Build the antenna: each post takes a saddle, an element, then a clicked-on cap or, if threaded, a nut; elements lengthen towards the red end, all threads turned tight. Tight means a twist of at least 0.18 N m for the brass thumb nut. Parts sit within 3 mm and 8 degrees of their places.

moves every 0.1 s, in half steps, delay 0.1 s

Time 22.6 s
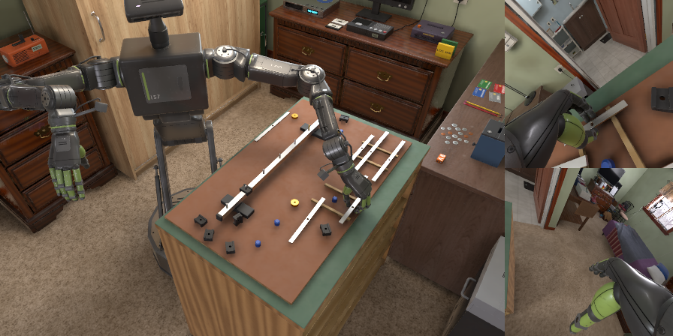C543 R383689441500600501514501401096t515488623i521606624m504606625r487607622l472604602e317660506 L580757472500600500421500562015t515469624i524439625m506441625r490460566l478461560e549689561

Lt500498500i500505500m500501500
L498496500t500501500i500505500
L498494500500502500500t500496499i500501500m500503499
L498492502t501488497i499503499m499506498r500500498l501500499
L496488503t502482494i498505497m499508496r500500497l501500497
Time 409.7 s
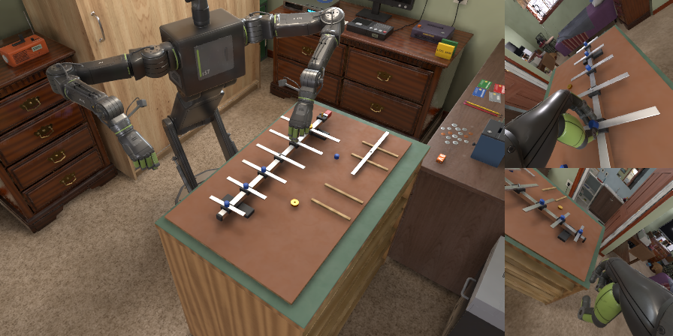C543 R410726492499600502575502434015t518526607i517568607m506543574r490540566l479539560e334679556 L536742545500600501538499592010t515470624i523444625m506445625r490457556l478458551e576669632

hold
hold
Lt501487497i499507498m500504499
Lt501486496i499508497m500504498
Lt501489497i499506497m500503498
Lt500496499i499502499m500501499
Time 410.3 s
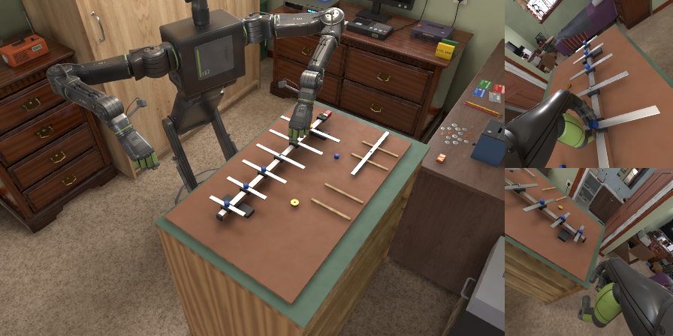C543 R410726493499600502575502434015t518526607i517568607m506543574r490540566l479539560e334679556 L536743545500600501538499592010t515470624i524444625m506446625r490457556l478458551e576670632

L501500504500502500500t500501500i499498500m500499500
L501498504t500504500i500497500m500497500
L500496502500498500500t500505500i500495500m500495500
L500488502
L501482504t501500500i500494500m500493500r500502502l500501502
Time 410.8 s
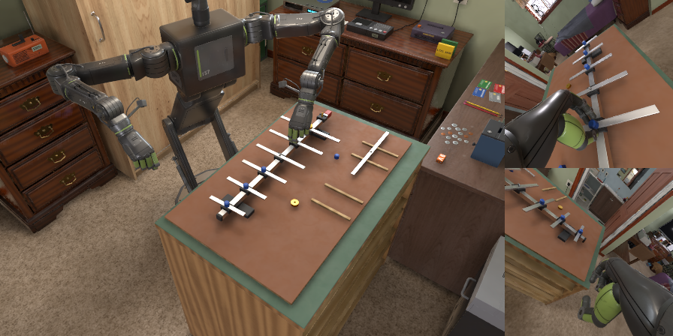C543 R410726492499600502575502434015t518526607i517568607m506543574r490540566l479539560e334679556 L536743545500600501538499593019t514474624i524440625m506442624r490457556l478458551e576669632

L501478506t501497500m500495501r500501503l500501503
L501478506m500496501r500502507l501503504
L499486506500502500500t500498500l501501505
L499494504
Lr500500502l500500503
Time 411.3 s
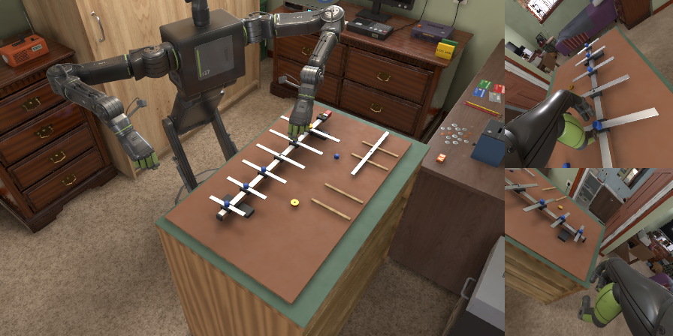C543 R410726493499600502575502434015t518526607i517568607m506543574r490540566l479539560e334679556 L536738546500600501539499592022t515472624i524435625m506435625r490460562l479461556e576668634

Lr500500502
Lt500495500i500504500m500505500r500500503l500500502
L497500496
L496502491i500504500m500505500
L497502492t500496500i500505500m500505500
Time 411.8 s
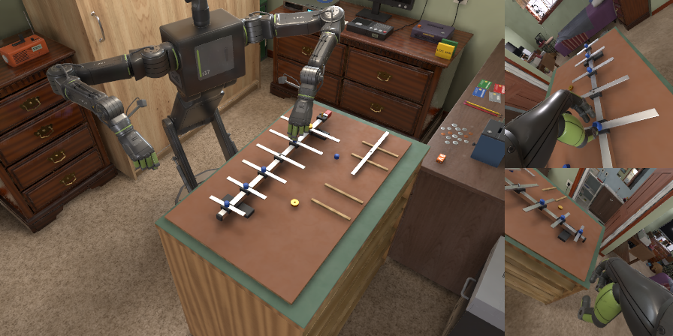C543 R410726493499600502575502434015t518526607i517568607m506543574r490540566l479539560e334679556 L536739545500600501539499592013t515467624i524439625m506440625r490460566l478461560e576668632

Lt500496500m500504500
Lt500496500i500505500
L501500504t500497499i499502499m500502499
L501502504t501487496i499507498m500507497r500500498l501500498
L501504504t500496499i500502500m500502499r500500499l501500500
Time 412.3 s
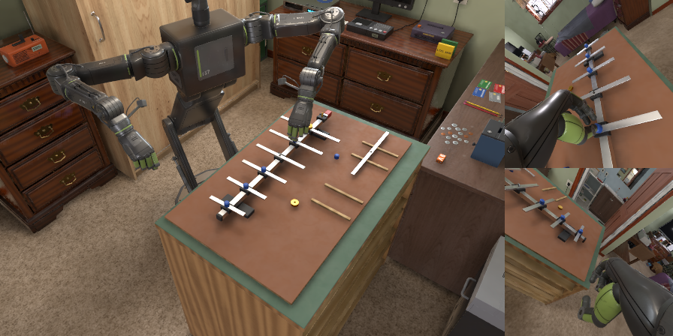C543 R410726493499600502575502434015t518526607i517568607m506543574r490540566l479539560e334679556 L536739544500600501539499592000t516461623i523445624m506446624r490460566l478461559e576668631

L500504502t501490497i499505499m500505498r500500498l501500498
L500504502t502484493i498508496m499507496r500500497l500500497
Lt499505502i500498500m500497501r500500501l500500501
Lt499508503i501497501l500500502
Lt499509503r500500502l500500502
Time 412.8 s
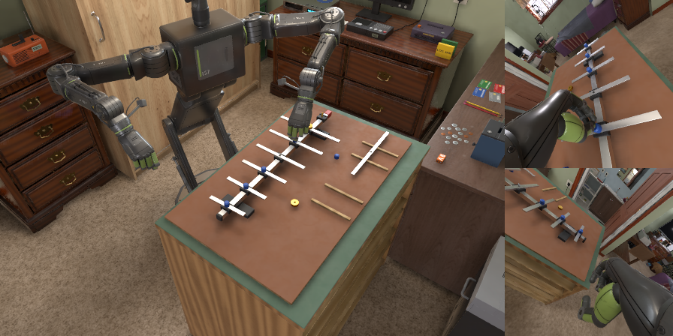C543 R410726493499600502575502434015t518526607i517568607m506543574r490540566l479539560e334679556 L535739544500600501539499592000t516457623i523445625m506446624r490460565l479461559e576669631

Lt499510503m500498501r500500501l500500501
L503508506
L503516506t499510503
L503524506
L505532507t498511503
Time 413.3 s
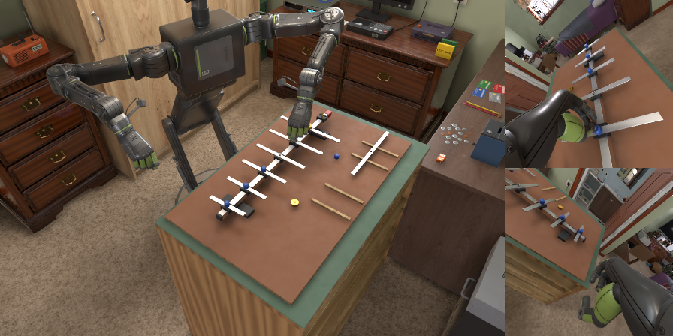C543 R409726493499600502575502434015t518526607i517568607m506543574r490540566l479539560e334679556 L535739544500600500539500592000t516459624i524444625m506444625r490460566l479461560e576669631

L505540507
Lt498512503
Lt498513503
L507542507t498514503
hold
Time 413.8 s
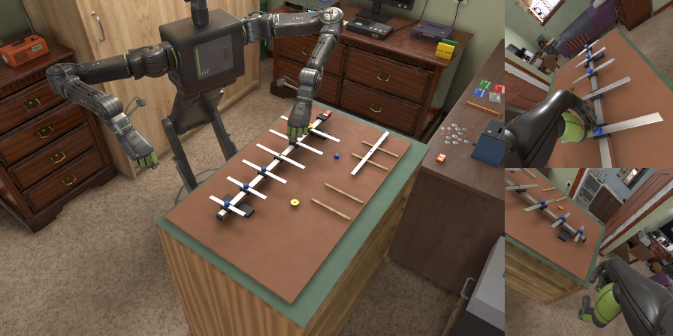C543 R409726493500600502575501434015t518526607i517568607m506543574r490540566l479539560e334679556 L535740544500600499538501592000t515459624i524444625m506444625r490460566l479461560e576669631

L508540509t498521502i500494500m500494500
L508532509t498534501i500484500m500484500
L510522508t498537500
L518506509502494502500t499539501e502496510
L530492511502488500500t499535501e501486514
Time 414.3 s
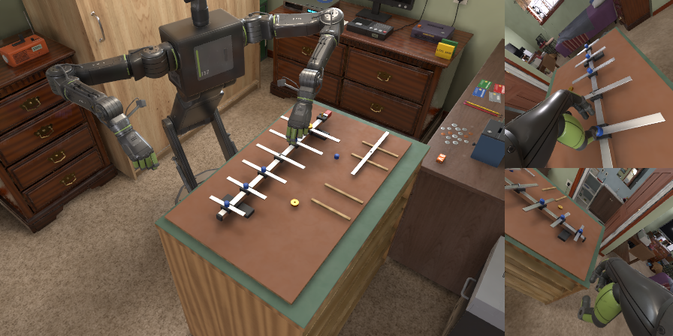C543 R409726492499600502575502434015t518526607i517568607m506543574r490540566l479539560e334679556 L536741544499600502537499593044t514488624i524429625m506429625r490460566l479461560e576669631

L549474501498476500500t500500501
L571476499498464500500t501484501
L593488497498452498500t501481501
L609500496500444498500
L615506495500442500500t500495500
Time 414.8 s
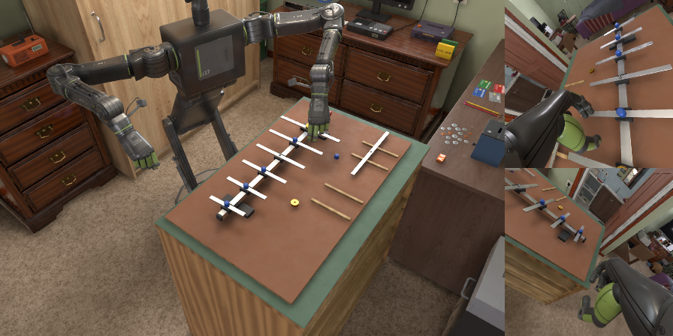C543 R410726493499600502575502434015t518526607i517568607m506543574r490540566l479539560e334679556 L558738543499600501500499600037t515481625i524429625m506428625r490460566l479461560e577668638

L615508495500444500500e500500502
L615510497500442500500e499498494
L613512496500442498500
L611520496500444498500
L607524495500446498500
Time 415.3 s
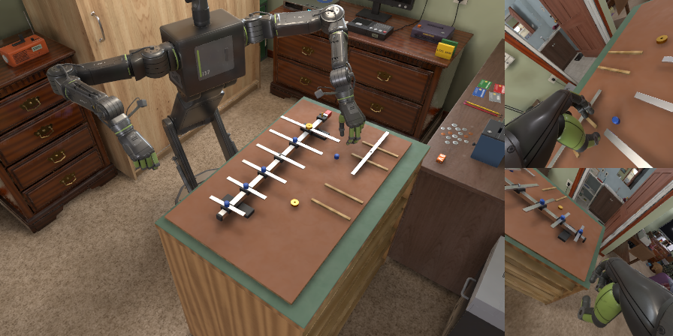C543 R410726493499600502575502434015t518526607i517568607m506543574r490540566l479539560e334680556 L590742542499600501448499585036t515479625i524428625m506428625r490460566l479461560e577670635

L597526496500450500500
L583524497500458500500e493510461
L558518497500470498500e494510467
L532510498500482498500e496510476
L514504501
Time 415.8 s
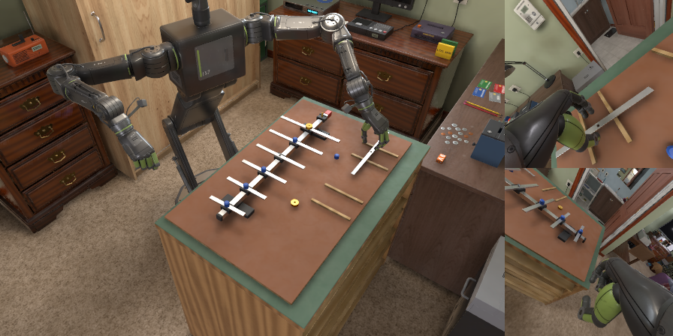C543 R410726492499600502575502434015t518526607i517568607m506543574r490540566l479539560e334679556 L609748541499600501422498563036t515479625i524428625m506428625r490460566l479461560e575673627

hold
hold
hold
L500512502t500494500i500505500m500505500
L500528500
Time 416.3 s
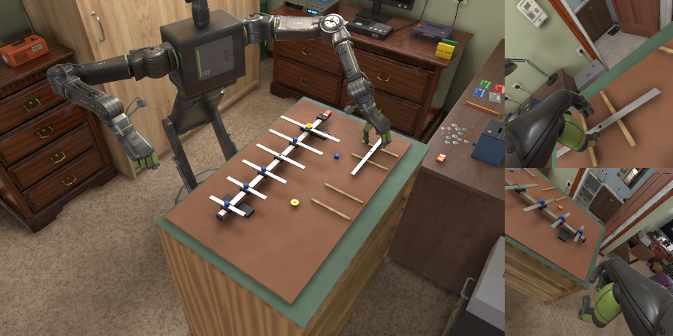C543 R410726493499600502575502434015t518526607i517568607m506543574r490540566l479539560e334680556 L610749541499600501422499562033t515478625i524430625m506430625r490460566l479461560e575674626

L498532500t500494500i500505500m500505500
L498528502t500494500i500505500m500505500
L500524502t500495500i500505500m500505500
L500516502t500495500i500505500m500505500
L498510502t500495500i500505500m500505500
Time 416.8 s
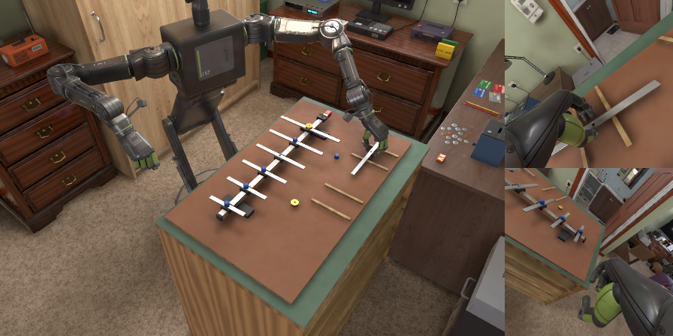C543 R410726493499600502575502434015t518526607i517568607m506543574r490540566l479539560e334680556 L610757541499600501422499562016t515469625i524438625m506438625r490460566l479461560e575678625

L498504502500498500500t500494500i500505500m500505500
L500500502t500496500i500505500m500505500
L500500502500498500500t501493498i499503499m500502499
L498498502t501486495i498505498m500505497r500500497l500500497
L498496502500502500500t502481493i498507497m500507496l501500497
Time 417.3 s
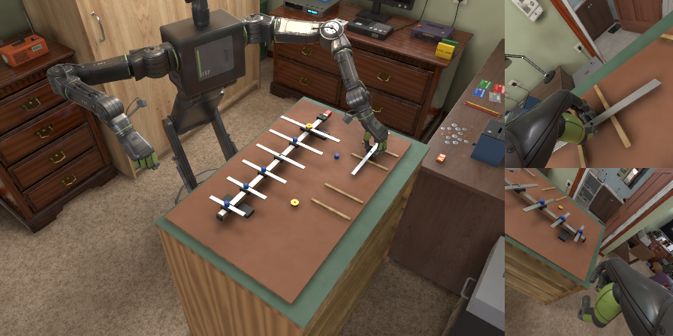C543 R410726493499600502575502434015t518526607i517568607m506543574r490540566l479539560e334680556 L610757541499600501421499561010t515466625i524441626m506441626r490460565l478461559e575678624

L500492502r500500497
L500488502t502482494i499510497m499510496r500500497l501499498
L499476504500502500500l501499498
L495462507500506500500r500500497l500500498e503478514
L485448517498514500500r500500497l500500498e506470535
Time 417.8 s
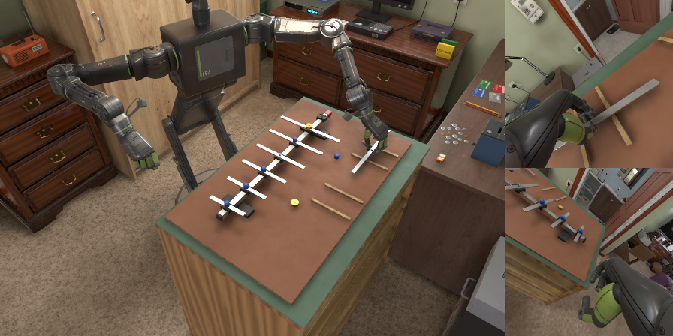C543 R410726493499600502575502434015t518526607i517568607m506543574r490540566l479539560e334679556 L609753541499600501423499564009t515465625i524441626m506441625r490460561l479460555e575676626

L473442531500526500500e510470553
L463444543500540500500m500509496r500499497l500499498e509472572
L456446551500548500500e507482584
L451456554500552500500e505496580
L449464554500554500500r499499499l500499499e500502579
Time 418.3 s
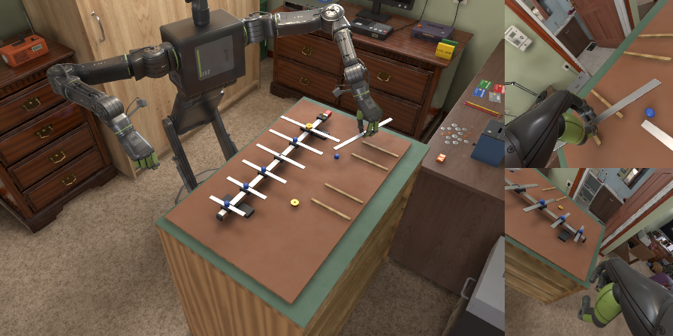C543 R410726493499600502575502434015t518526607i517568607m506543574r490540566l479539560e334679556 L600740551500600501447499585009t515465625i524441626m507441625r490459557l479459552e577670642

L449474554500554500500e497504572
L449480554500554500500
L449486556500554502500r500498499l500500499
L449488556500554502500
L449494556500554502500
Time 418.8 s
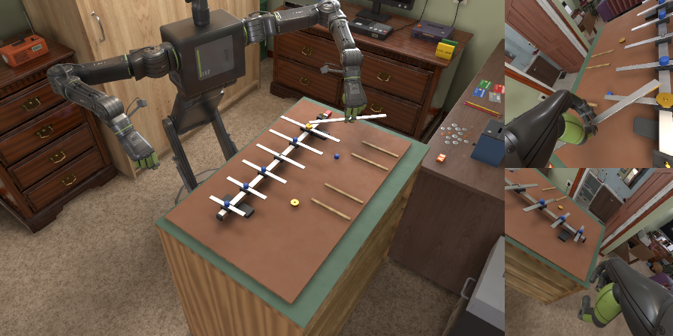C543 R410726493499600502575502434015t518526607i517568607m506543574r490540566l479539560e334679556 L585734567500600500500500600009t515465625i524441626m507441625r490457556l478458551e576673664

L449496554500554502500
L449500554502554502500
L449500554502554502500
L452500549500548502500
L459502542500542502500
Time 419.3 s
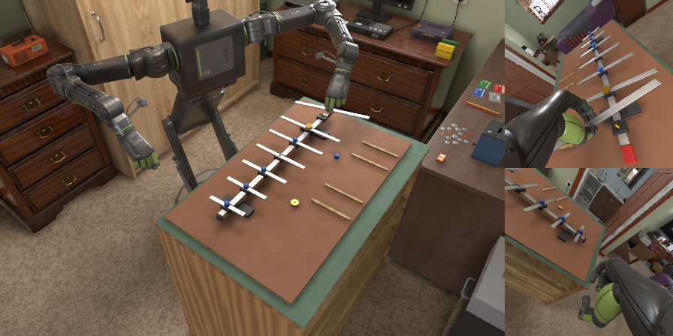C543 R410726493499600502575502434015t518526607i517568607m506543574r490540566l479539560e334679556 L571733581500600500548500588009t515465625i524441626m507441625r490457556l478458551e573677674

L471502530500532502500
L483502519500518500500
L492502510502508500500
hold
hold
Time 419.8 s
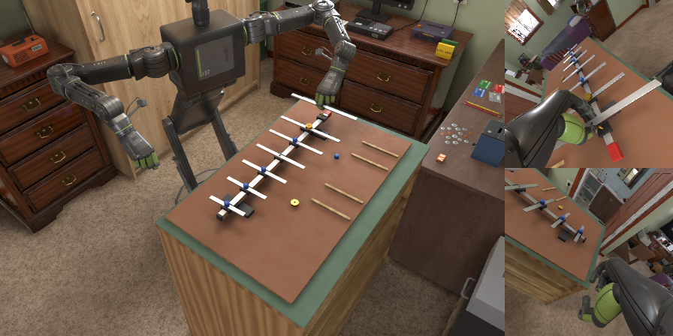C543 R410726493499600502575502434015t518526607i517568607m506543574r490540566l479539560e334679556 L566734585500600500562500579009t515465625i524441626m507441625r490457556l478458551e572678675

hold
hold
hold
L500498500
L500498498
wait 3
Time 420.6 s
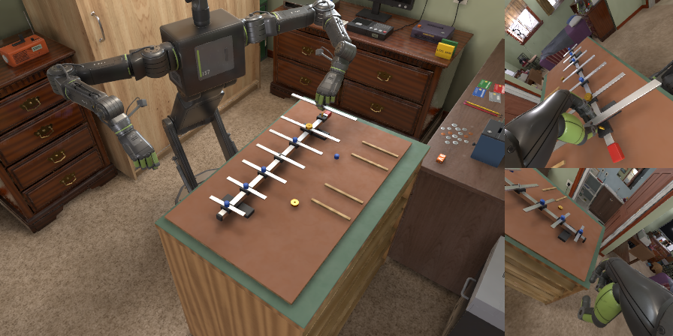C543 R410726493499600502575502434015t518526607i517568607m506543574r490540566l479539560e334679556 L566734585500600501561500579009t515465625i524441626m507441625r490457556l478458551e573678675

L500504502
L500510502500498502500
L502518502
L502524502e499496496
L500524502
L500520500t503482494
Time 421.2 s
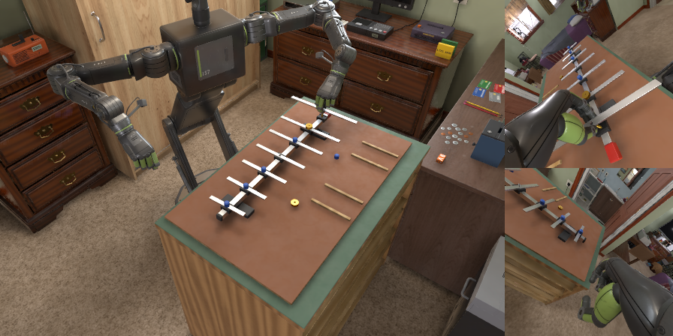C543 R410726493499600502575502434015t518526607i517568607m506543574r490540566l479539560e334679556 L566738585499600501561500579009t515465625i524441626m507441625r490457556l478458551e573678674

L500520500
L500518502
L500514502
L500508502
hold
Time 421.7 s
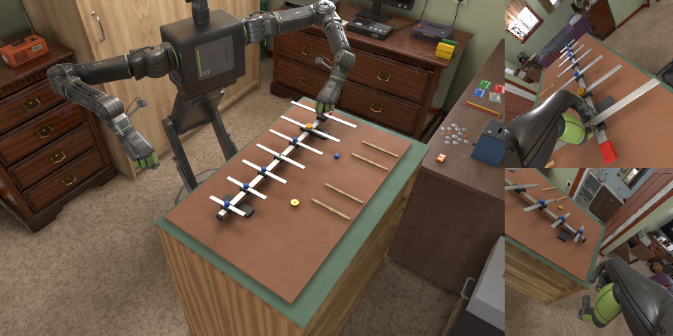C543 R410726493499600502575502434015t518526607i517568607m506543574r490540566l479539560e334679556 L567744585499600501561500580009t516465625i524441626m507441625r490457556l478458551e573678673

hold
Lt502486495i498507497m499507497
L500500500500502500500t501495499i499502499m500502499
L500498500500500500500t500501500i500499500m500499500
L500494500t500503500i500497500m500497500
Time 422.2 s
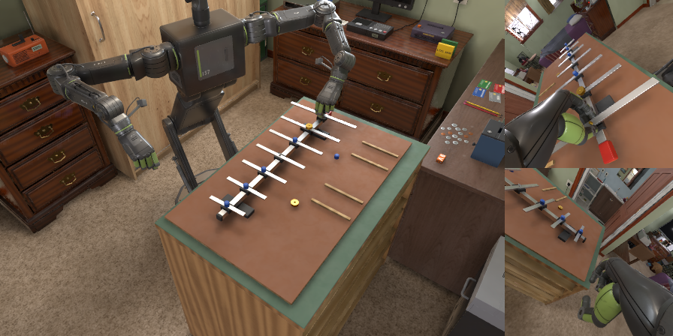C543 R410726493499600502575502434015t518526607i517568607m506543574r490540566l479539560e334679556 L567744585499600501561500579010t516466625i524441626m506441625r490457556l478458551e573678673

L498488502t500504500i500495500m500495500
L498482502t500508500i500492500m500491500r500502504l501501504
L500478500t499506500i500494500m500494500l500501503
L500478500t499503499r500502507l501502505
L500486502r500500504l500501503
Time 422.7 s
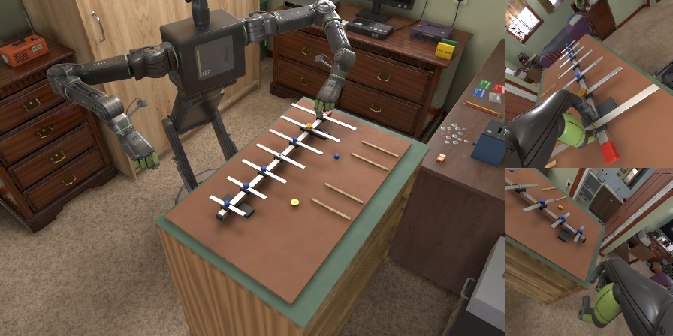C543 R410726493499600502575502434015t518526607i517568607m506543574r490540566l479539560e334679556 L566740585499600501561500579027t515474625i524433626m506432626r490459559l478460554e573678674

Lr500500504l500500503
L500498500r500500502l500500503
Li500501500r500500502l501500502
L500498500500498500500t500505500i500495500m500495500r500500502
L502494491500492500500l501500501
